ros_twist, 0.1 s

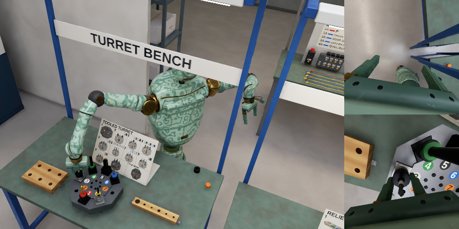R 134 -712 143, 0 -1 -100, 35 94 -1, 42. L 338 367 330, 31 11 -94, 30 -95 -1, 110. Base. Camera 1318 -885 1511, -65 43 -63, 50 86 7

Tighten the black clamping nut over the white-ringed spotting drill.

right_twist: {linear: {x: -0.005, y: -0.001, z: -0.007}, angular: {x: -0.01, y: 0.00, z: 1.98}}
right_gripper: {position: 0.052}
left_twist: {linear: {x: 0.000, y: 0.000, z: 0.000}, angular: {x: 0.00, y: 0.00, z: 0.00}}
left_gripper: {position: 0.110}
cmd_vel: {linear: {x: 0.000, y: 0.000}, angular: {z: 0.00}}
